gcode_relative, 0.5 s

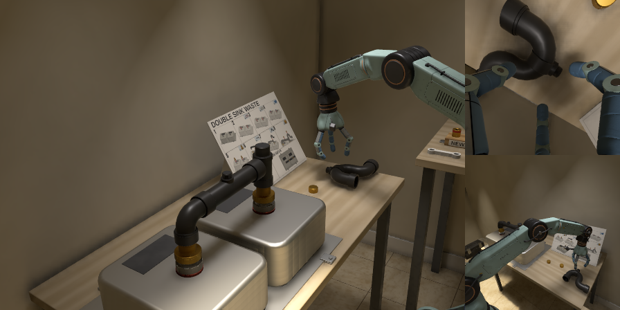R 480 -380 96, -17 4 -98, 96 -21 -18, 75, tips 0 -46 146, 40 23 146, -40 23 146. Base. Camera 197 1108 725, 38 -84 -39, -92 -40 -5

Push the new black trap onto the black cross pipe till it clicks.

G91 G1 X-0.8 Y-0.3 Z-5.7 A0.0 B0.0 C0.0 S75.9
